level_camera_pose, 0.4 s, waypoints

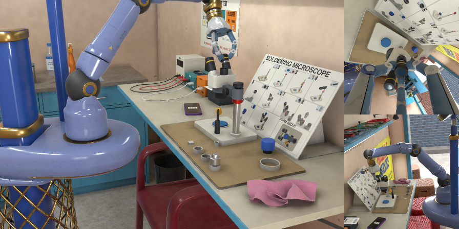R 191 229 1336, 19 87 -46, 36 -50 -79, 25, tips 0 -21 146, 17 10 146, -18 10 146. Base. Camera 507, 0 32 95, 100 1 0
R548557584519587454536450421025t500500500i500500500m500500500 B500500500

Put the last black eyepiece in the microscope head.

R548559583519587454536450421010t500503499i497498499m504498499
